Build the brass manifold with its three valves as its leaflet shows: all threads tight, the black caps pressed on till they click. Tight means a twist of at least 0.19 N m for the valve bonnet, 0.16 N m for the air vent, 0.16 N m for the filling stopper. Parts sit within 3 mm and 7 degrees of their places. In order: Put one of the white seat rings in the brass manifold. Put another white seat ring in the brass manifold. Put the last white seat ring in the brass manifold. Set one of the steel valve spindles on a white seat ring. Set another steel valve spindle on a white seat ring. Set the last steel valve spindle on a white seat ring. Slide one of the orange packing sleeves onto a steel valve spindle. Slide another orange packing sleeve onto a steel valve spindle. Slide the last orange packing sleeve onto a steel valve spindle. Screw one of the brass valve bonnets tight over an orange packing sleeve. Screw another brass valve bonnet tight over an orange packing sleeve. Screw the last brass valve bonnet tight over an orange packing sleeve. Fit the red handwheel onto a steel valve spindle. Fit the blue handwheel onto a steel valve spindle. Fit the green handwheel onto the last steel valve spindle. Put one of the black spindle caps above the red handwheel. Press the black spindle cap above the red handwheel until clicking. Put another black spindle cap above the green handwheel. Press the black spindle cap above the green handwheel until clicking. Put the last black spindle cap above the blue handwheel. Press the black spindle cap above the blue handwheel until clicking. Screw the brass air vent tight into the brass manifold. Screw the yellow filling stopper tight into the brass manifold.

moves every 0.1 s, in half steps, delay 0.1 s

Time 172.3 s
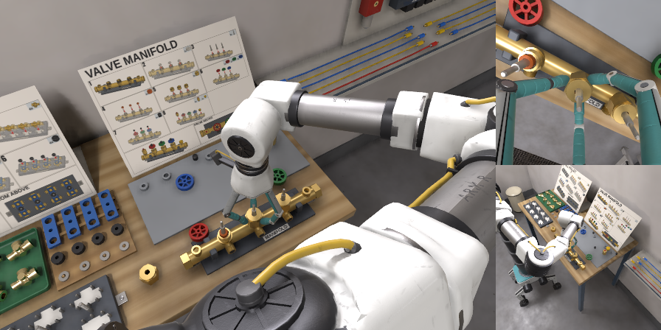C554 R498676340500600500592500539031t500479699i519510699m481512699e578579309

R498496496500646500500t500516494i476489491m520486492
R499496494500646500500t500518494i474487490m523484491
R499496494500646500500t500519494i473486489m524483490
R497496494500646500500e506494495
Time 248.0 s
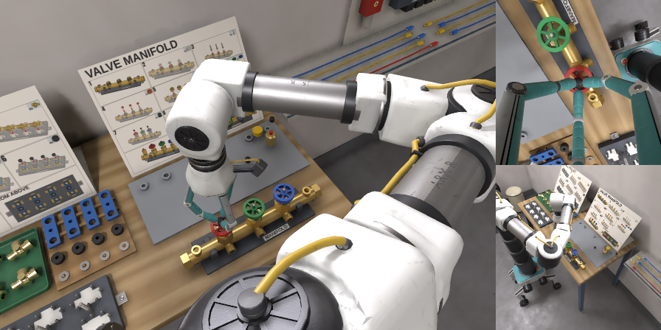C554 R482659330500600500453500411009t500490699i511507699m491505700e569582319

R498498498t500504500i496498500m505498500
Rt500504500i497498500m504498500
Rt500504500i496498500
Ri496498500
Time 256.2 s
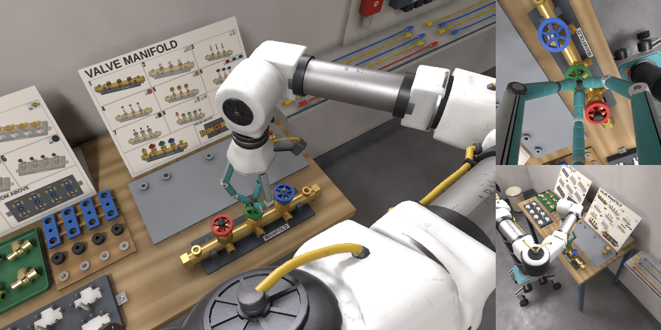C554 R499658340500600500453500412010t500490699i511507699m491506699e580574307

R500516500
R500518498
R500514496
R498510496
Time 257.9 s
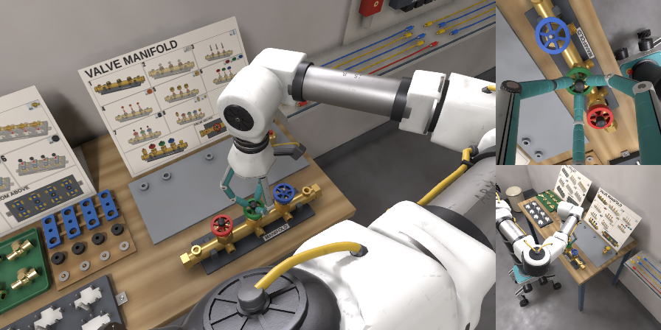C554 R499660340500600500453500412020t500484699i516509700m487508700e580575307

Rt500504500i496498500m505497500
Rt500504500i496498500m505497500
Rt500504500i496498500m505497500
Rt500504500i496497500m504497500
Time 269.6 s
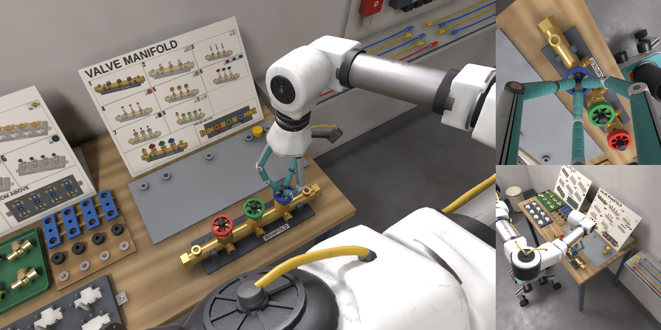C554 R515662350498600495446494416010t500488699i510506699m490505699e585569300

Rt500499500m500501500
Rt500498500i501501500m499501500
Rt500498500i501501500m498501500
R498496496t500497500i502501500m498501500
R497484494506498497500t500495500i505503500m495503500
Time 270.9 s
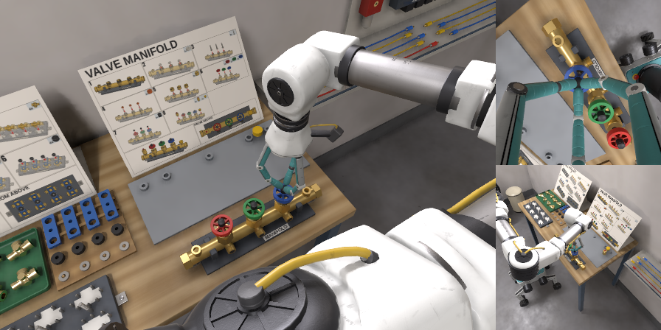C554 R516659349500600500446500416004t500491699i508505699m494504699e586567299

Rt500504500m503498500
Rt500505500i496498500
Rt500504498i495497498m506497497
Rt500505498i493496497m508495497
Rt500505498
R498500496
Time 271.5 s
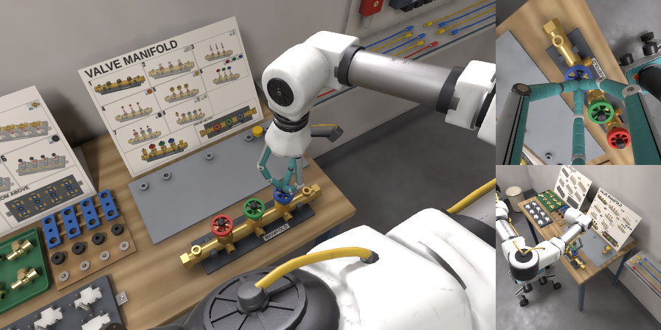C554 R515659349500600500446500416000t500494699i505503700m496503700e586567299

R498506496
R498514496
R500518498
R500520498t500508497i490494496m511493495
R500520498
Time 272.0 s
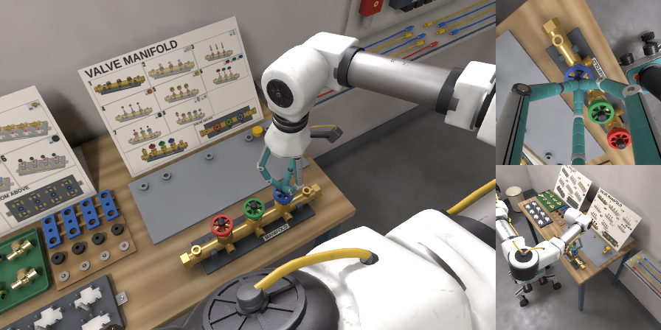C554 R515659349500600500446500416000t500495699i505503699m496503700e586568299

hold
hold
R500506498
R500494498
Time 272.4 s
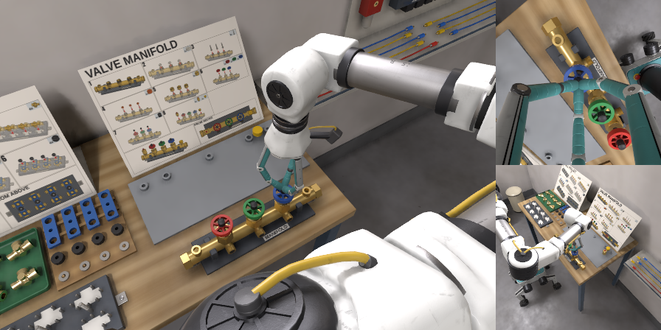C554 R515659349500600501446500416000t500494699i505503699m496503700e586568299

R500480504500498500500
R499470512500492500500
R496474535500472500500t500500499i497498498m504498498
R493488559500448500500t500488500i509505500m491505499
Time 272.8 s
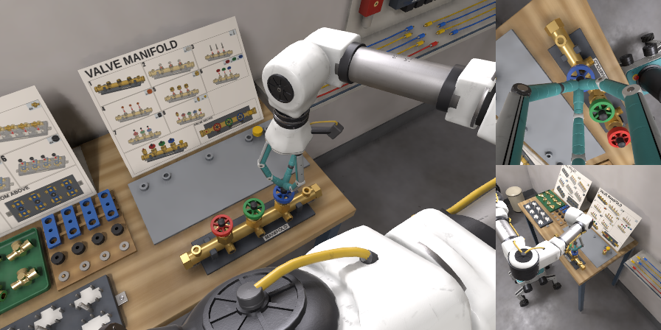C554 R516657351500600500448500415000t500495699i505503699m496503700e586567299

R489506584500426500500t500480500i517510500m482510500e471528546
R489518596500412500500t500482501i517510501m482510501
R489524600502406500500
R491526600502402500500m496502500
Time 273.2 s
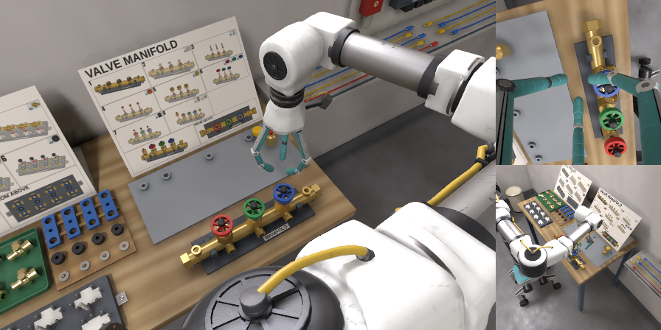C554 R514658364500600499485499401037t500475699i522512699m479512700e582572305

R491526600502402500500
R489526602502400500500
R489526602502400500500
R489526602504400500500
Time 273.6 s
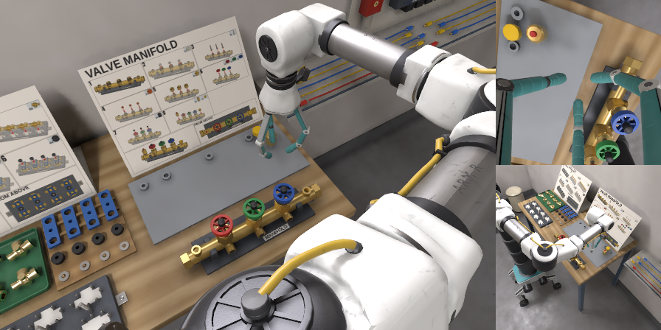C554 R513663381500600499538499407040t500474700i523513700m477513700e574578315

R491526600502400500500
R491526598502404500500
R491522583502416500500
R493518563504432500500
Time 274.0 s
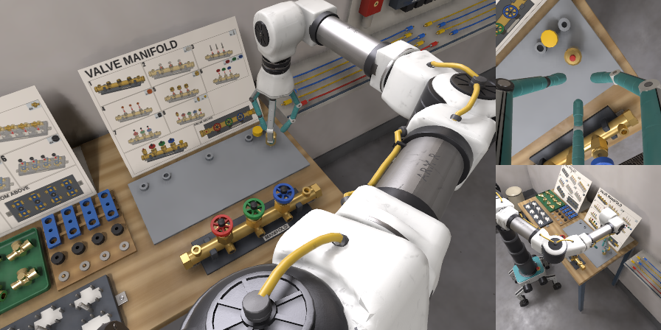C554 R512667397500600499580500440041t500474700i523513700m477513700e564583324

R496508537504456500500
R498502516
R498498504
hold
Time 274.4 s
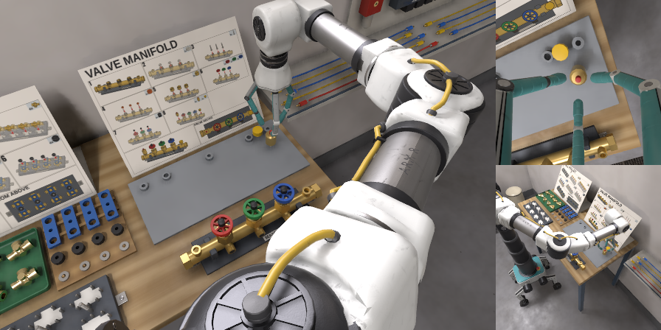C554 R511669404500600500592500461041t500474700i523513700m477513700e558584328

hold
hold
R498506498
R498518498
R498534498
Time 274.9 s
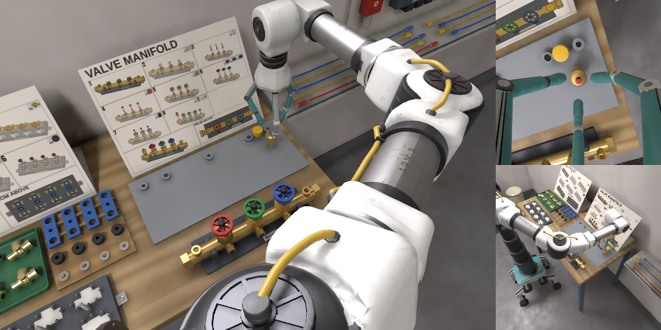C554 R511670404500600500592500461041t500474700i523513700m477513700e557585328

R498544498
R498542496
R500534496t500503500i497499500m503499500
R498520496t500505500i495498500m505498500
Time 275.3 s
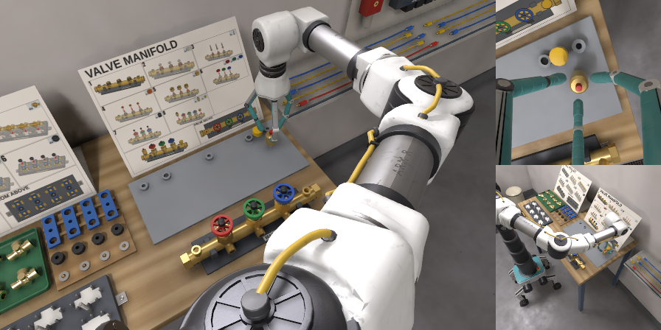C554 R511677404500600500592500461040t500474700i523513700m477513700e556587328

R498510496t500505500i495498500m505497500
R498502498t500505500i496497500m505497500
Rt500505500i496497500m505497500
Rt500506500i500499500m501500500
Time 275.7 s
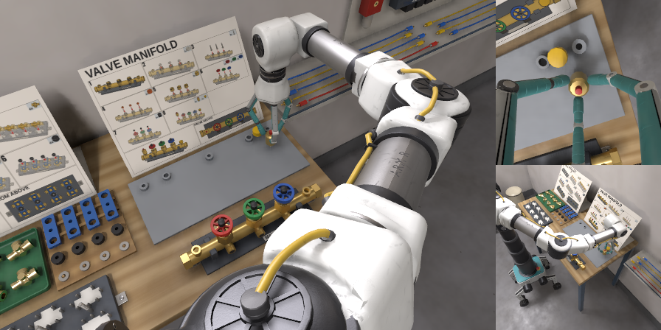C554 R511679404500600500592500461029t500480700i518511700m482511700e555588328

Rt500506498i492496497m508495497
Rt500511496i484491494m516490494
Rt500516494i477487491m523486491
Ri479488492m522487491
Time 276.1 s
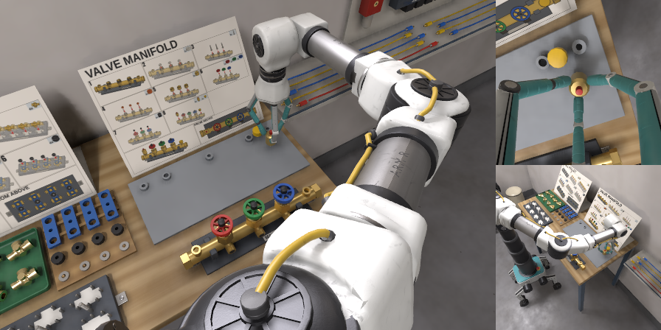C554 R511679404500600500592500461026t500482699i517510699m483510700e555588328

hold
Rt500515495
Ri479488492
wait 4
R500496496
hold
hold
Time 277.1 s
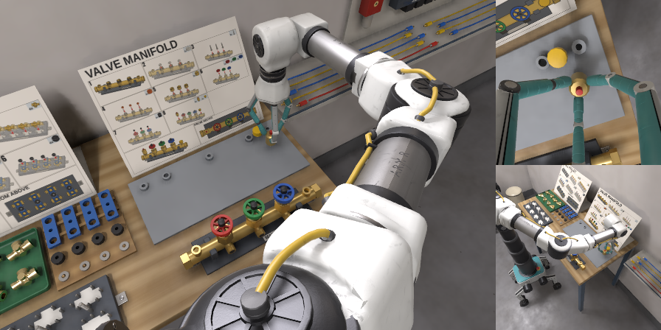C554 R511679404500600500592500461025t500483699i517510699m483510699e555588328

R497478494
R495460489500498500500
R487442475500488500500
R477434456500474500500
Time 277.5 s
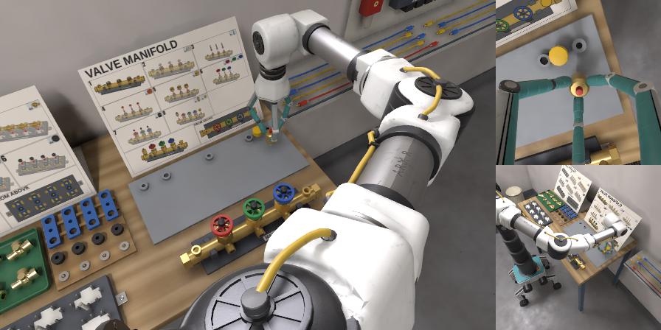C554 R511676404500600500592500462025t500483699i517510699m483510699e556587328

R469442437500452500500i478489492m522488491
R459454424500430500500
R456464416500414500500
R454470413498404500500e526480483
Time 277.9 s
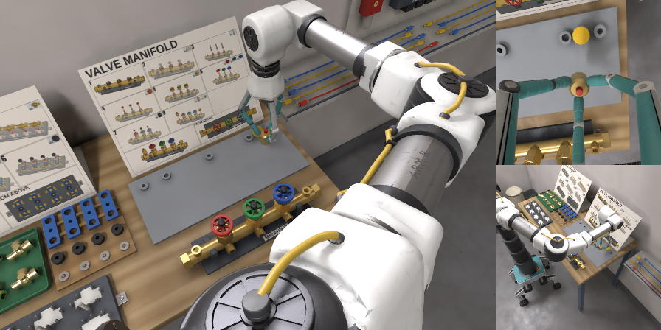C554 R506668395500600501599500488025t500483699i517511699m483510699e561584325

R454472413498400500500
R454472411498398500500
R452474411498396500500
R454474411498396500500
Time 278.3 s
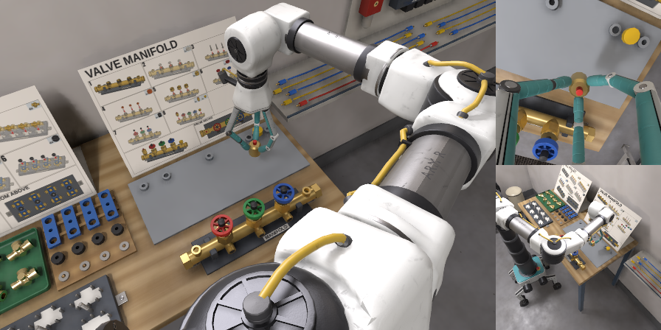C554 R498664381500600501591500542025t500483699i517511699m483510699e565581323

R454474411500396500500
R454474413500398500500
R452474411500398500500
R452474411498398498500
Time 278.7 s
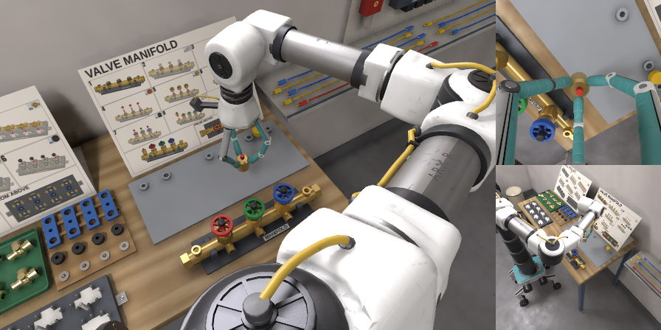C554 R491660367500600501553499585025t500483699i516511699m483510699e567579321

R452474411498398498500
R452472413498398500500
R454472413498396500500
R454472413500396500500
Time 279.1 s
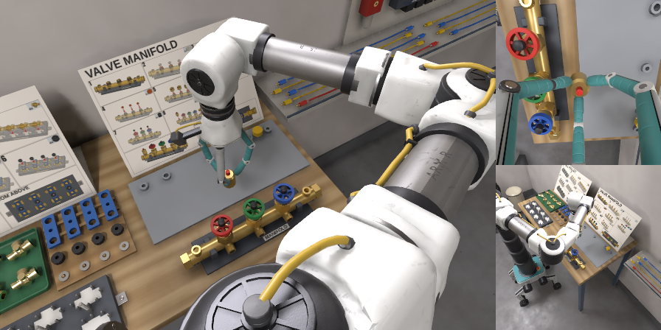C554 R484656354500600500499500600025t500483699i516511699m483510699e567579322

R454474411500396500500e487494511
R454474413500398500500
R454474413498398498500
R452476411498400498500
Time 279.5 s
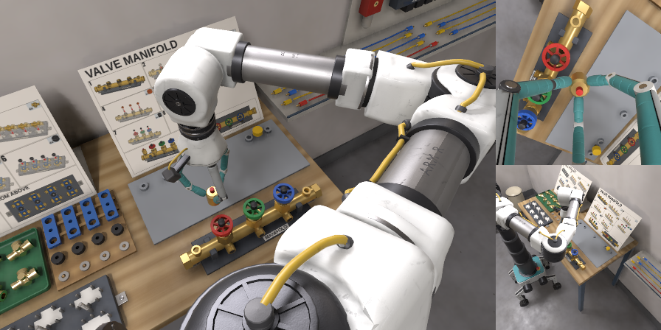C554 R477653340500600501445499584025t500483699i516511699m483510699e564579324

R452486411498408500500
R454500415500422500500
R462528428500446500500
R471554443500468500500t500514495i478490492m523489491
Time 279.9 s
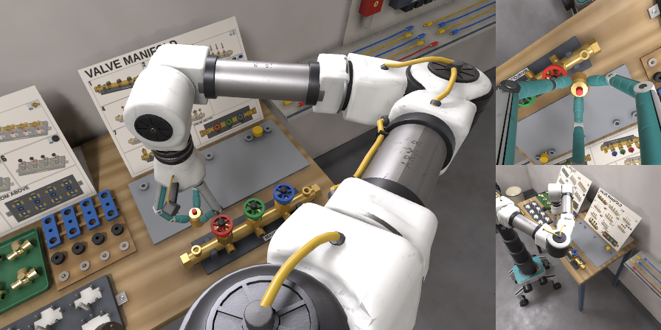C554 R469651327500600500412500548025t500483699i516511699m483510699e558580328

R482564466
R492558481
R497538490
hold
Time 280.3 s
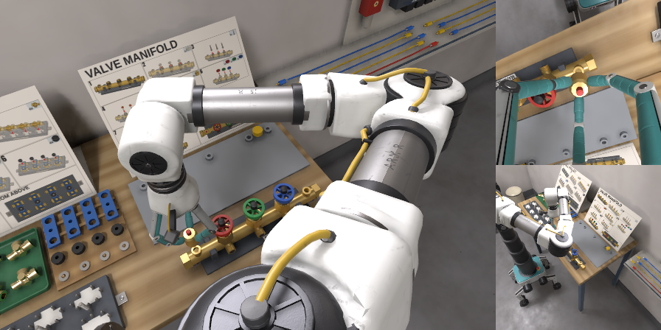C554 R467661321500600500408500539025t500483699i516511699m483511699e554586330

R498506496500500500500
hold
hold
hold
hold
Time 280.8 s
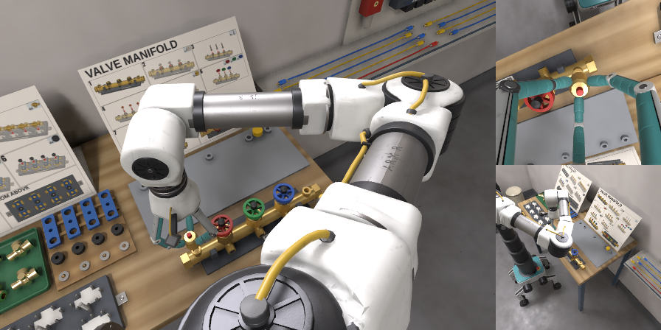C554 R466663321500600500408500539025t500483699i516511699m483511699e554587329

R502506496502500502500
R504514496502500504500
R504520496503500506500
R504520496t500513496
R502518496
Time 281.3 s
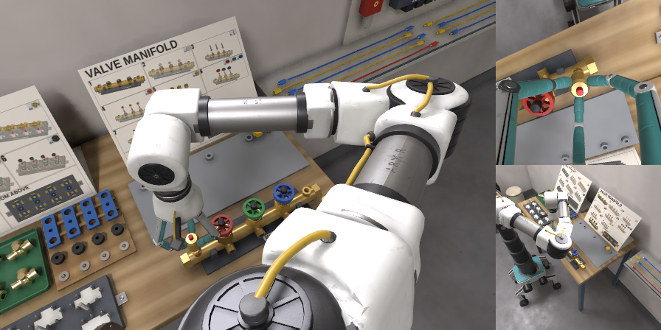C554 R467665321498600501408498539025t500483699i516511699m483511699e556587328

R500516496
R498514496
R498510498
R498506498
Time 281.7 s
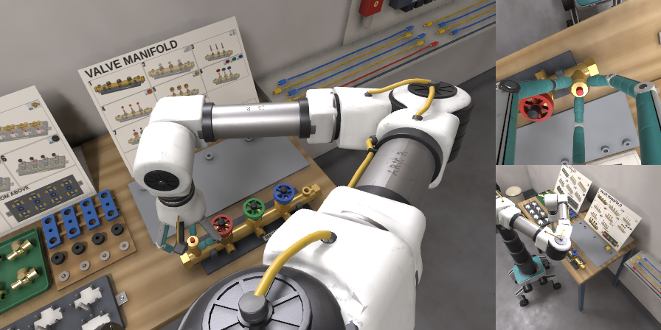C554 R467668321497600501408497539025t500483699i516511699m483511699e557588327

hold
hold
R500500496500544500500
R497500494500590500500
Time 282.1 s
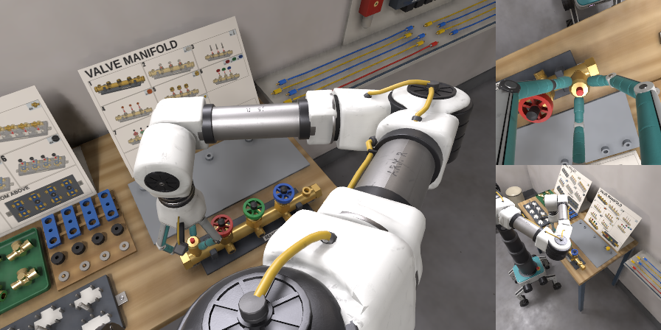C554 R467669321497600501408497539025t500483699i516511699m483511699e557588327

R497500494500626500500e500510496
R495500494500642500500
R495500494500646500500
R495500494500648500500
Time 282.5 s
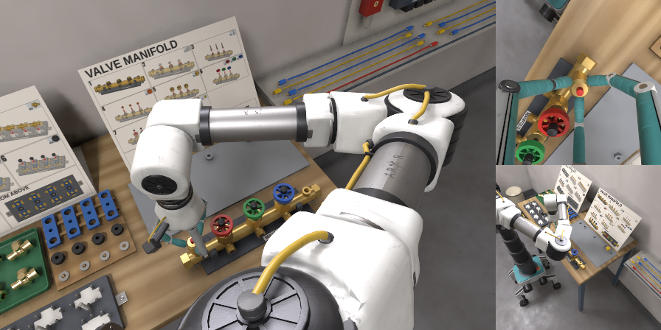C554 R467669321498600503451497587025t500483699i517511699m483511699e556590327

R496500496500648500500
R496500496500648500500
R496500496500646500500
R496500498500646500500
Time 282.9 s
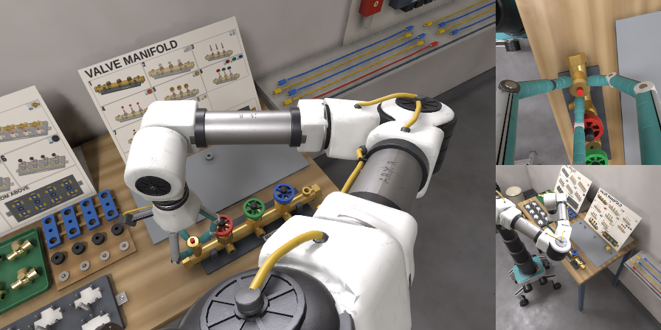C554 R466669321501600503529497596025t500483699i517511699m483512699e554594327

R496500498500648500500t500512496i477491491
R496498498500648500500
R496500498500648500500
R498498500500648500500m522487491
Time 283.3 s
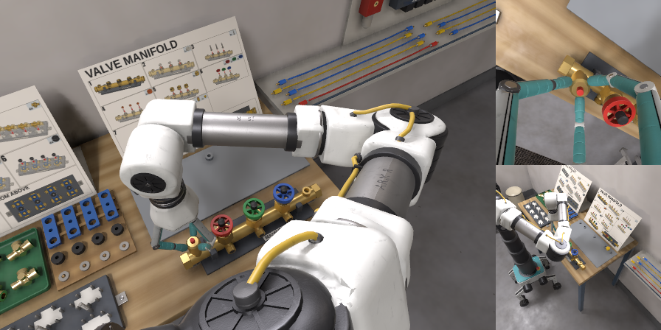C554 R466669321502600501589498545025t500483698i517511699m484512699e553599326

R498498500500648500500
R500498500500648498500
R500498500500646498500i476490491m523486490
R500498500500646500500
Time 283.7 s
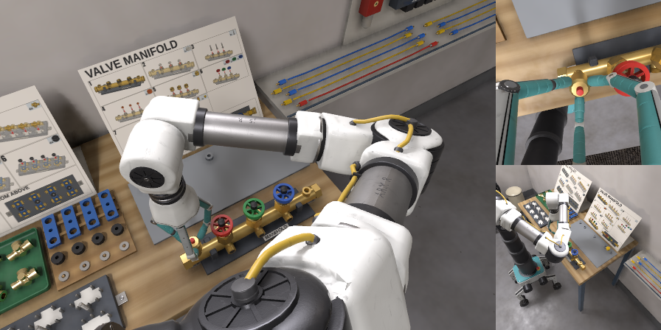C554 R466669321502600499594497466025t500483698i517511699m484511699e552603324

R500498500500646500500e514514482
R502498500500648500500
R502498498500648500500
R502498498500648500500
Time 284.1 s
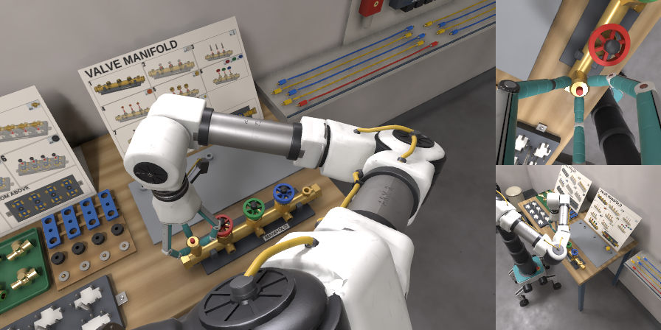C554 R466669322501600497540497409025t500483699i517511699m484511699e553606322

R502498498500648500500
R502498496500648500500
R502498496500648498500
R502498496500646498500
